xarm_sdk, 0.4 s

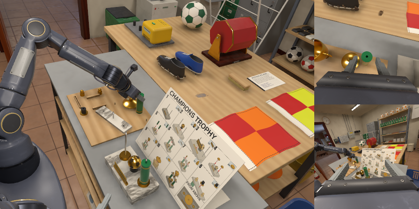R 284 -343 358, 75 66 -7, 65 -75 -12, 110. L 617 257 119, 63 12 -76, 19 -98 0, 54. Base. Camera 155 -562 876, 44 62 -65, 86 -50 10
right.set_servo_cartesian([283.6, -343.3, 357.6, -120.1, -81.8, -18.6])
right.set_gripper_position(850)
left.set_servo_cartesian([617.4, 257.2, 119.0, -179.9, -40.3, 10.8])
left.set_gripper_position(419)
base.move(0.0, 0.0, 0.0)

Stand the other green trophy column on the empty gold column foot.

left.set_servo_cartesian([632.3, 259.8, 84.6, -179.9, -40.2, 10.9])
left.set_gripper_position(110)
